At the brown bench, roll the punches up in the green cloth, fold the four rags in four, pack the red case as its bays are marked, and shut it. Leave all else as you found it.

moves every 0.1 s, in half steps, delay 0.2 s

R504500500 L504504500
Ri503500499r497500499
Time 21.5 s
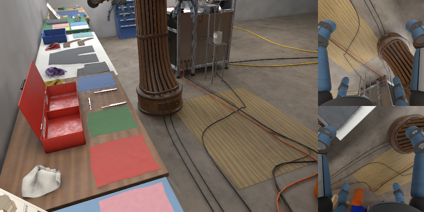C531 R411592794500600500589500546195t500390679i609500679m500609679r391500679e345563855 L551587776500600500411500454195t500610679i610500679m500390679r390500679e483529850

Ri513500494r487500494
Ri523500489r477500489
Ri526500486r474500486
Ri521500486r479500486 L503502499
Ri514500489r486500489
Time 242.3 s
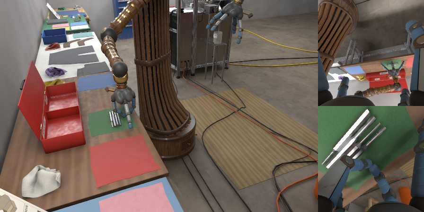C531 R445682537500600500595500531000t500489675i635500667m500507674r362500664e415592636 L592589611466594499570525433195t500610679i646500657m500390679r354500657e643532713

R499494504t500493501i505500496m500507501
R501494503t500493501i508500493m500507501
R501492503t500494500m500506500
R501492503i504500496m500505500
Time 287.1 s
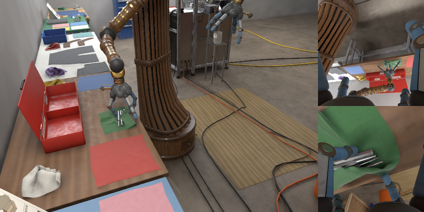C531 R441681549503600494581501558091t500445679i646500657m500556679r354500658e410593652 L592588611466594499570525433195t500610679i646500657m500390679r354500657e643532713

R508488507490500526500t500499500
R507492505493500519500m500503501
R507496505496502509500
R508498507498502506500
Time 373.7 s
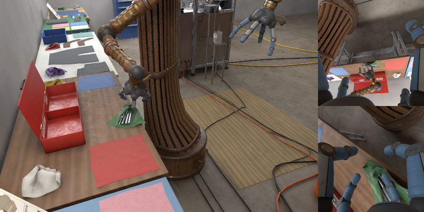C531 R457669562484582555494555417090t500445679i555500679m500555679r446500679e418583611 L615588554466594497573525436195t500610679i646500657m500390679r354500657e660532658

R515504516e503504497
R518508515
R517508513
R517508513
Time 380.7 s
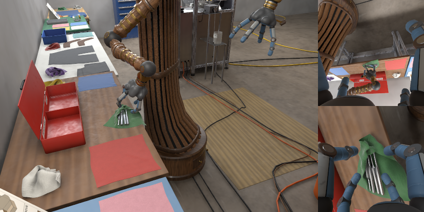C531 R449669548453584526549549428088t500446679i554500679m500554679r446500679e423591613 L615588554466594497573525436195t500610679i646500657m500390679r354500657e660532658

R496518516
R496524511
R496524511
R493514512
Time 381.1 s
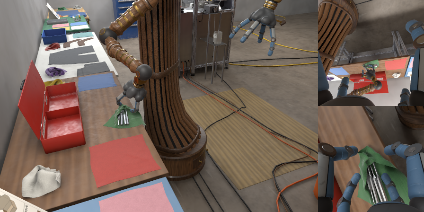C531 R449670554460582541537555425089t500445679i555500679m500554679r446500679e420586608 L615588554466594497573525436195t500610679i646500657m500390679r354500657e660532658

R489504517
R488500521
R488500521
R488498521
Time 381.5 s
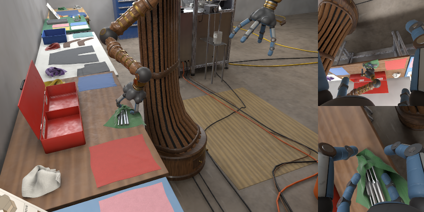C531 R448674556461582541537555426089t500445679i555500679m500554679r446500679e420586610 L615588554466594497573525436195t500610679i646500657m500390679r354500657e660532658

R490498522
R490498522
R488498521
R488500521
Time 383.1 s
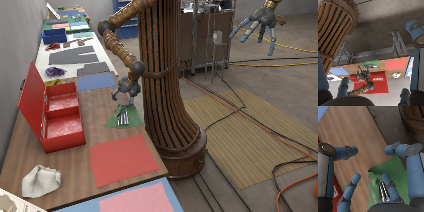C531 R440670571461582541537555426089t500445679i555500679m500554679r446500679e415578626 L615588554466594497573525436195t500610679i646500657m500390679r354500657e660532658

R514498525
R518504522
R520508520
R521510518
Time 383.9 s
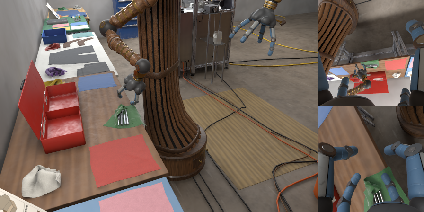C531 R447671579461582541537555426089t500445679i555500679m500554679r446500679e417580630 L615588554466594497573525436195t500610679i646500657m500390679r354500657e660532658

hold
hold
hold
R506486489t500502499i497500499m500497499r503500499
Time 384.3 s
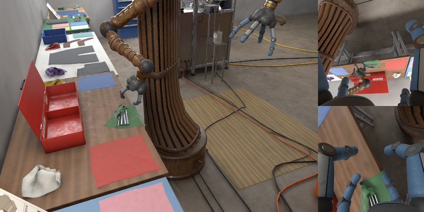C531 R450673581461582541537555426089t500445679i555500679m500554679r446500679e417581630 L615588554466594497573525436195t500610679i646500657m500390679r354500657e660532658

R513474477t500506499i491500498m500491498r509500498
R515470471t500504500i495500500m500496500r504500500
R516470470t500505499i493500498m500493498r508500498
R516470470t500501501i500500501m500500501r500500501e496500454
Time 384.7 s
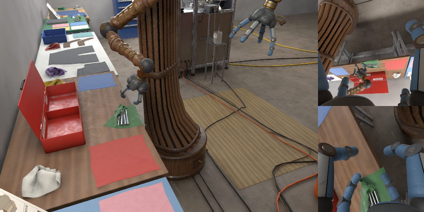C531 R452670579461582541537555425084t500448678i552500678m500551678r449500678e417582628 L615588554466594497573525436195t500610679i646500657m500390679r354500657e660532658

R515474471498498499500t500501500i498500500m500498500r502500500e487484444
R507488464494490493500t500507498i490500497m500490497r510500497e485478460
R501504458488482487500t500504500i497500500m500497500r503500500e487478482
R499510457485480484500t500503501i498500501m500498501r502500501e488480498
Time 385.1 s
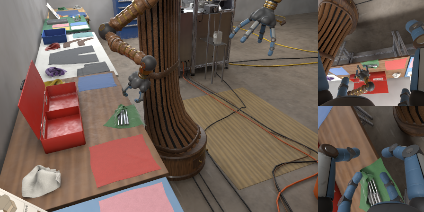C531 R455664571461582541538555426077t500451679i548500678m500548678r453500678e416581619 L615589554466594497573525436195t500610679i646500657m500390679r354500657e660532658

R497512456485478482500t500504501i498500502m500500502r500500502e499496515
R496512454485478482500i498500501m500498501r503500501e508512531
R498512454485478484500t500506500i495500500m500494500r506500500e514520537
R498512454483478483500i496500500m500496500e517524540
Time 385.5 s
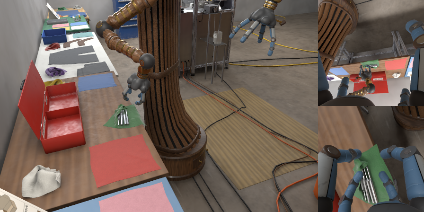C531 R456666561465590528554543428067t500457679i543500678m500543678r457500678e414578618 L615588554466594497573525436195t500610679i646500657m500390679r354500657e660532658

R498512454483478483500t500506500i493500500m500494500r507500500e521526542
R497512456483480483500r504500500e523528541
R497512456485480484500t500506500i494500500m500494500r506500500e525528537
R496512454485478484500m500494500e528530534
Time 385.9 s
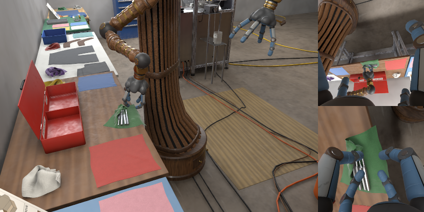C531 R456669550474596513570528434055t500463679i538500679m500538679r464500679e418582627 L615589554466594497573525436195t500610679i646500657m500390679r354500657e660533658

R497512456485480484500t500504500i496500500r505500500e530532533
R498516476489488489500t500504500i496500500m500495500r505500500e529532526
R500520496t500504500i496500500m500496500e526530516
R499520502t500503499i496500498m500495498r504500498e526528512
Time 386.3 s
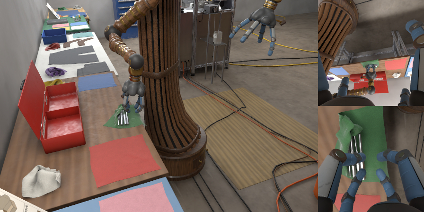C531 R456672539485599500582512444042t500469679i532500679m500531679r469500679e423589634 L615588554466594497573525436195t500610679i646500657m500390679r354500657e660532658

R499520502t500507497i489500495m500489495r511500495e525526507
R501520503t500499500i500500501m500499500r501500500e518518504
R500520504t500502499i496500499m500496499r504500499e509510499
R499514504t500506497i492500496m500492496r508500496e503506497
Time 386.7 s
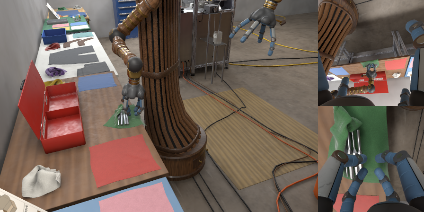C531 R456677538487599497583509445030t500475677i525500677m500525677r476500677e429594637 L615588554466594497573525436195t500610679i646500657m500390679r354500657e660532658

R499510502t500510496i487500494m500488494r512500494e503504497
R499508502t500496502i504500502m500504502r496500502e503504497
R499506502t500494503i506500504m500506504r494500504
R499504502500498500500i508500504m500508504r492500504
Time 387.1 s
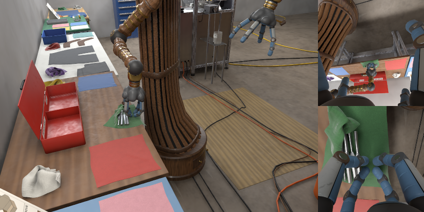C531 R456681538487599497583509445015t500481675i517500673m500516673r484500673e430596637 L615588554466594497573525436195t500610679i646500657m500390679r354500657e660532658

R497500501501496498500t500496501i506500502m500507502r493500502
R495500502501496498500t500494501i508500502m500509502r491500502
R496500500499496497500r493500502
R496500500499496497500t500492502i511499503m500511503r493500501
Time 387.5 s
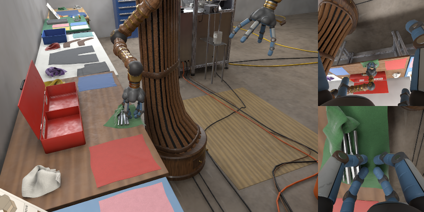C531 R456682538487599497584509446028t500475677i522500677m500522676r477500677e430596637 L615588554466594497573525436195t500610679i646500657m500390679r354500657e660532658

R493500502501496498500t500493502i511499503m500511503r494500501
R493500502501496498500t500491502i514499503m499513503r492500501
R494502500500496500500t500493501i512499503
R496502500500496500500t500492500i515499502m499513502r492500500
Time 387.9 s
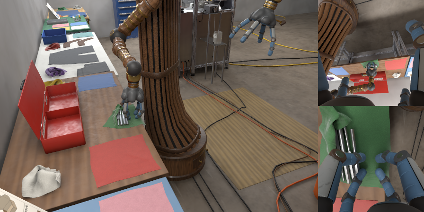C531 R455681537489599497586508449042t500468679i529500677m500529677r469500679e429595637 L615588554466594497573525436195t500610679i646500657m500390679r354500657e660532658

R495502502501496498500i513499503m499513503
R493504502501496498500t500494500i514499503m499514503r493500500
R496504500500496500500t500494500i514499502m499515502r493499500
R496504500500496500500i514498502m498515502r494499500
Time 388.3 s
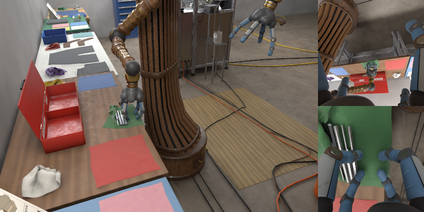C531 R454681537490600497587507452057t500460679i537500678m501536678r462500679e428594636 L615588554466594497573525436195t500610679i646500657m500390679r354500657e660532658

R496504500501496498500m498511502
Rt500503499i498499500m499497500r504500499
Rt500512496i484499495m500483495r516500495
Rt500519493i473500490m500473490r526500490
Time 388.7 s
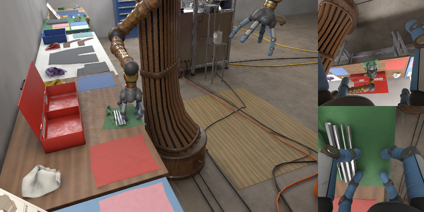C531 R453681536492600498589506454070t500455679i544501678m500544678r456500678e427593636 L615588554466594497573525436195t500610679i646500657m500390679r354500657e660532658

Rt500517493i474500489m500474489r525500489
Rt500509497i486500495m500487495r513500495
Rt500486507i520500509m500520509r480500509
hold
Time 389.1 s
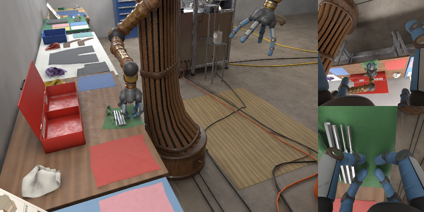C531 R453682536492600498589506454028t500473672i521500670m500520670r479500670e427593636 L615589554466594497573525436195t500610679i646500657m500390679r354500657e660532658

hold
Rm500509503
Ri506500502m499507502
Ri506500502m499508502
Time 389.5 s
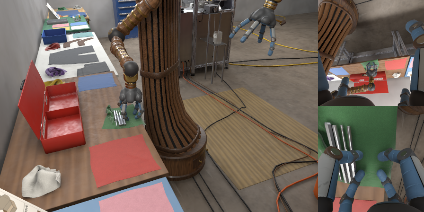C531 R453681536492600498589506454056t500460679i536500677m500535677r461500678e427593636 L615588554466594497573525436195t500610679i646500657m500390679r354500657e660532658

R501502503499500504500i507499502
R501504503496500509500t500499500i509499503m499510503r499500500
R501504503497496507500i510499503m499511503
R500506500499494502500i511499503m499512503r499500500
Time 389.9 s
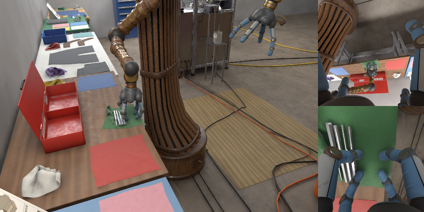C531 R453681536490599497589508454058t500459679i537501677m501537677r459500679e427593636 L615588554466594497573525436195t500610679i646500657m500390679r354500657e660532658

R498506499498492499500t500498499i513498503m499514503r498500500e504504500
R498506499498492499500t500498500m499514504e511512504
R498506499500492500500t500496500i516498504m498516504r497500500e508510501
R498506499500492500500t500496500m498515503
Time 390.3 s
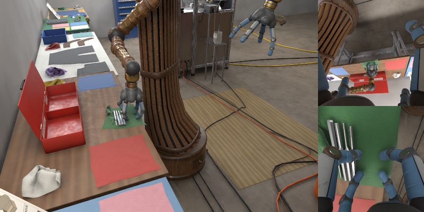C531 R453681536489599496591508458063t500458678i540501677m500541677r458500679e427592636 L615588554466594497573525436195t500610679i646500657m500390679r354500657e660532658

R497506501499492502500t500494500i517497503m498517503r497500500
R497508501499492502500i517497503m499516503
R497508501500492500500t500494501i518496503m499517503r497500500e501504496
R496508500500492500500t500494501i519496503m499517503r496500500e509510499
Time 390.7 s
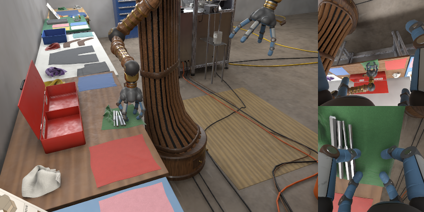C531 R453681535490599495593508463072t500454678i544501678m500546678r455500679e427593636 L615588554466594497573525436195t500610679i646500657m500390679r354500657e660532658

R496508500500492500500t500494501i518496503m498517503e509510499
R497508501499492502500i517496503
R497508503499494502500i516495503
Rt500499500m498513503
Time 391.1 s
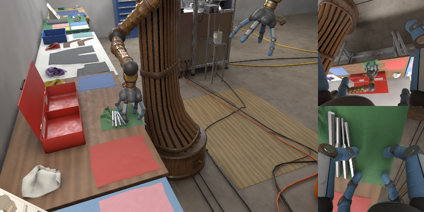C531 R453681534492600495595506468083t500448679i549502678m501551678r451500679e428593636 L615588554466594497573525436195t500610679i646500657m500390679r354500657e660532658

Ri516494503
R499510504t500501500i514494503m498511503
Ri513494503
Rt500501500m497510503
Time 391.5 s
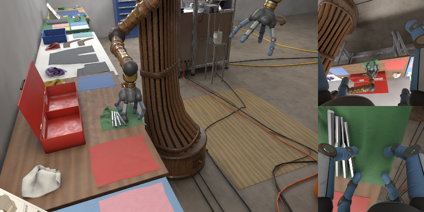C531 R453681534492600495595506470084t500448679i552501679m500552679r451500679e427593636 L615588554466594497573525436195t500610679i646500657m500390679r354500657e660532658

R499508504t500502500i505496502m498504502r501500500
R500500504t500503499i498498500m499497499r504500499
R502492507t500507498i491499498m500490497r510500497
R502484505t500511497i483500495m500483495r517500495
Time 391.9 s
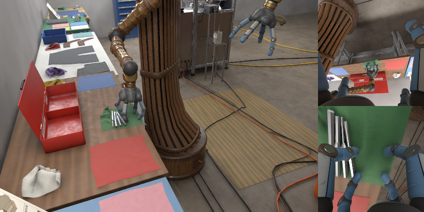C531 R453681534492600495595506470082t500450679i551501679m500551679r451500679e427593636 L615589554466594497573525436195t500610679i646500657m500390679r354500657e660532658

R502476505t500511497i483501495m500483495r516500495
R499468504499500504500t500499502i501500502m500502502r496500503e511510504
R493462502t500497502i503500503m500503503r496500503e522522510
R494460500499500504500t500504499i494500499m500494499r505500499e515514506
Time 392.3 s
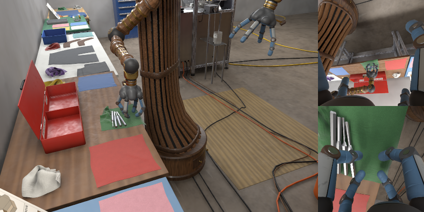C531 R453677535490599495595508470054t500461676i536500675m500535675r467500674e427592637 L615588554466594497573525436195t500610679i646500657m500390679r354500657e660532658

R487462500t500502501i498500501m500499501r500500501e499500497
R454468491502506494500t500502502
R420478485505514487500t500500502i502500503m500502503r497500503
R403482481508518484500t500502500i497500500m500498500r502500500
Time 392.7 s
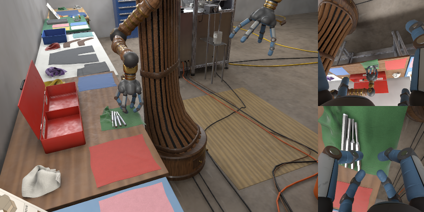C531 R451669534489599494595509470056t500461678i536500677m500536677r465500677e429594639 L615589554466594497573525436195t500610679i646500657m500390679r354500657e660532658

R409482481508518484500t500507497i489500496m500489496r512500496
R445488488504512491500t500501500i501500500m500500501r500500501
R482494497i504500501m500503501r497500501
Ri506500502r494500502
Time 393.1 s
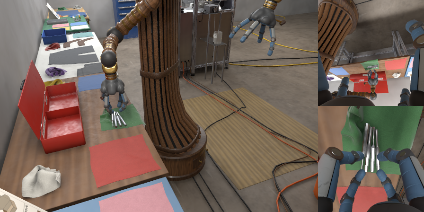C531 R432665530500600500591500458048t500465677i532500677m500532677r468500677e426591635 L615588554466594497573525436195t500610679i646500657m500390679r354500657e660532658

hold
hold
hold
R497502503
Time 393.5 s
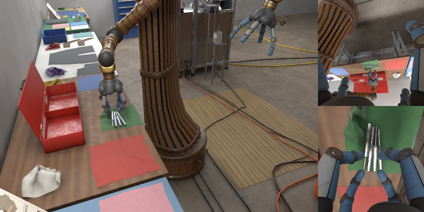C531 R431665530500600500591500458055t500463679i537500678m500537678r463500679e425591634 L615588554466594497573525436195t500610679i646500657m500390679r354500657e660532658

hold
hold
hold
R501502503t500498500i503500500m500503500r497500500
R499506502t500497500
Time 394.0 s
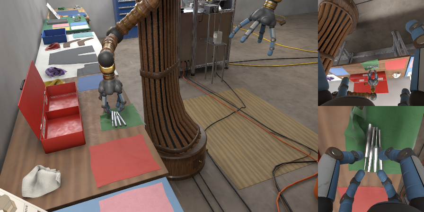C531 R431665530500600500591500458055t500463679i537500678m500537678r463500679e425591634 L615588554466594497573525436195t500610679i646500657m500390679r354500657e660532658

R500506500t500496500i505500500m500505500r495500500
R500504500i503500500m500503500r497500500
R501506503t500495500i505500500m500505500r495500500
R501506503500498500500t500497500i503500500m500503500r497500500
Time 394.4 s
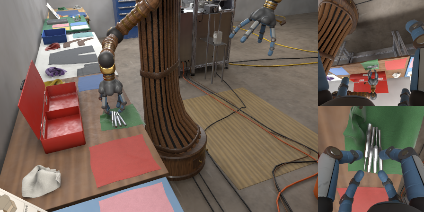C531 R431666530500600500591500458061t500460679i540500679m500540678r460500679e425591634 L615588554466594497573525436195t500610679i646500657m500390679r354500657e660532658

R499504502t500495500i505500500m500505500r495500500
R499504502t500498500i503500500m500503500r497500500
R499506502t500495500i505500500m500506500r494500500
R501506503t500497500i503500500m500503500r497500500
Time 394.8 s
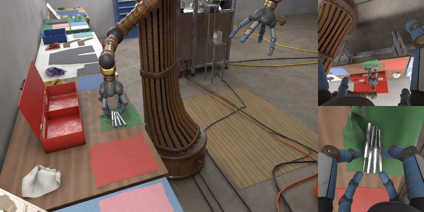C531 R432668530500600500591500459070t500455679i545500679m500545678r455500679e426592634 L615588554466594497573525436195t500610679i646500657m500390679r354500657e660532658

R501506503t500494500i506500500m500505500r495500500
R500506500t500497500i503500500m500502500r498500500
R500506500t500495500i506500500m500506500r494500500
R501504503t500498500i503500500m500503500r497500500
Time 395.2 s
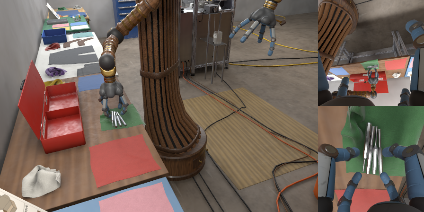C531 R432669530500600500591500459080t500450679i550500679m500550679r450500679e426592634 L615588554466594497573525436195t500610679i646500657m500390679r354500657e660532658

R501504503t500495500i506500500m500506500r494500500
R501504503t500498500i502500500m500503500r497500500
R502506501t500494500i506500500m500506500r494500500
R500506500500498500500t500498500i502500500m500502500r498500500
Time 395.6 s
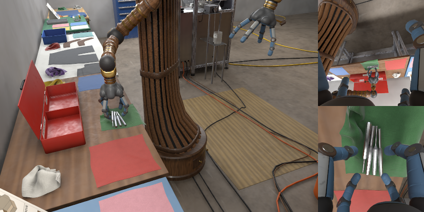C531 R432671529500600500591500459090t500445679i555500679m500555679r445500679e426593633 L615588554466594497573525436195t500610679i646500657m500390679r354500657e660532658

R499506502t500494500i506500500m500506500r494500500
R499504502t500498500i503500500m500503500r497500500
R501504503t500494500i506500500m500506500r494500500
R501506503
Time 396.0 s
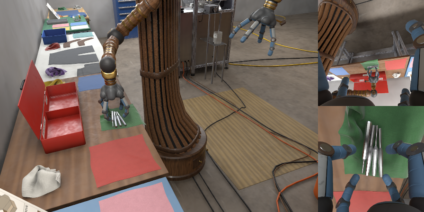C531 R432672529500600500591500459099t500440679i559500679m500559679r441500679e427593633 L615588554466594497573525436195t500610679i646500657m500390679r354500657e660532658

R499514502
R499522502
R499526502
R499524502
